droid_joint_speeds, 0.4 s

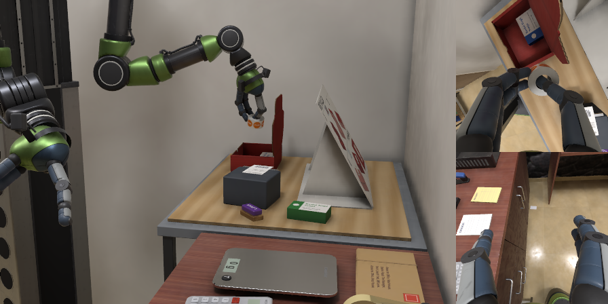R joints 22 -7 106 13 -40 104, 541 -458 197, 38 -66 -64, -87 -50 0, 126, tips 0 -75 146, 12 74 147, -12 74 147. L joints 38 -16 127 10 -82 127, 321 447 194, -18 33 -93, 96 -14 -23, 5, tips 0 12 145, 12 -10 146, -12 -11 146. Torso joints 818. Base. Camera 1241 -867 468, -59 77 -23, 79 61 0

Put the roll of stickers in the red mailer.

[0.00, 0.00, -0.01, 0.00, 0.00, 0.00, 0.00, 0.000, 0.000, 0.000, 0.000, 0.000, 0.000, 0.000, 0.000, 0.000, 0.74, -0.08, -0.36, 0.71, 0.47, -0.45, 1.00, 0.000, 0.000, 0.000, 0.000, 0.000, 0.000, 0.000, 0.000, 0.000, 0.000, 0.000, 0.000, 0.000]
